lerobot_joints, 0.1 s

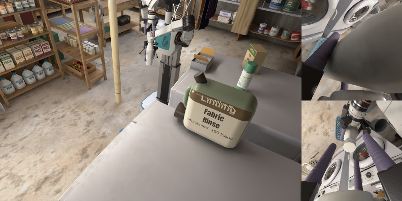R joints 155 -8 51 58 122 123 86, 510 113 1469, -1 0 -100, -99 -15 1, 80. L joints 140 21 60 132 -70 -117 50, 548 117 1260, 79 43 -44, 57 -26 78, 84. Torso joints 843. Camera 1839 1032 2111, -63 -42 -65, -59 81 5
{"right_j1.pos": 154.8, "right_j2.pos": -8.1, "right_j3.pos": 51.1, "right_j4.pos": 58.2, "right_j5.pos": 122.5, "right_j6.pos": 123.4, "right_j7.pos": 86.1, "right_grip.pos": 69, "left_j1.pos": 140.3, "left_j2.pos": 21.3, "left_j3.pos": 59.9, "left_j4.pos": 132.1, "left_j5.pos": -70.3, "left_j6.pos": -117.2, "left_j7.pos": 49.9, "left_grip.pos": 73, "t1.pos": 843.4}

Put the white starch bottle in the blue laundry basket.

{"right_j1.pos": 153.8, "right_j2.pos": -8.4, "right_j3.pos": 51.5, "right_j4.pos": 57.5, "right_j5.pos": 121.5, "right_j6.pos": 124.1, "right_j7.pos": 81.9, "right_grip.pos": 69, "left_j1.pos": 140.4, "left_j2.pos": 21.4, "left_j3.pos": 60.1, "left_j4.pos": 132.0, "left_j5.pos": -70.0, "left_j6.pos": -117.2, "left_j7.pos": 49.5, "left_grip.pos": 64, "t1.pos": 843.7}
